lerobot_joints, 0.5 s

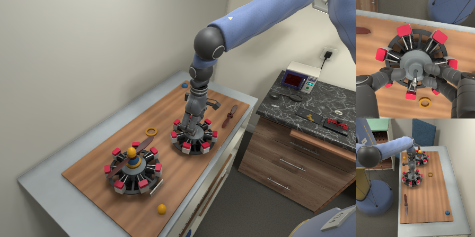R joints 123 37 -124 125 -67 13 65, 630 -188 105, 2 -2 -100, -32 95 -3, 34, tips 0 -31 159, 15 26 160, -15 26 161. Torso joints 637. Base. Camera 249 267 672, 54 -51 -66, -66 -75 4
{"j1.pos": 122.8, "j2.pos": 36.9, "j3.pos": -123.7, "j4.pos": 125.0, "j5.pos": -66.5, "j6.pos": 12.7, "j7.pos": 64.7, "grip.pos": 22, "thumb_x.pos": 0.0, "thumb_y.pos": -30.7, "thumb_z.pos": 158.9, "index_x.pos": 15.2, "index_y.pos": 26.0, "index_z.pos": 160.0, "middle_x.pos": -15.2, "middle_y.pos": 25.6, "middle_z.pos": 160.5, "t1.pos": 637.1, "forward.pos": 0.0, "left.pos": 0.0, "turn_left.pos": 0.0}

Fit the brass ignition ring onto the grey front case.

{"j1.pos": 120.5, "j2.pos": 31.5, "j3.pos": -123.2, "j4.pos": 113.3, "j5.pos": -66.4, "j6.pos": 16.1, "j7.pos": 59.2, "grip.pos": 38, "thumb_x.pos": 0.0, "thumb_y.pos": -40.7, "thumb_z.pos": 166.0, "index_x.pos": 15.2, "index_y.pos": 38.8, "index_z.pos": 166.9, "middle_x.pos": -15.2, "middle_y.pos": 39.2, "middle_z.pos": 167.4, "t1.pos": 636.9, "forward.pos": 0.0, "left.pos": 0.0, "turn_left.pos": 0.0}
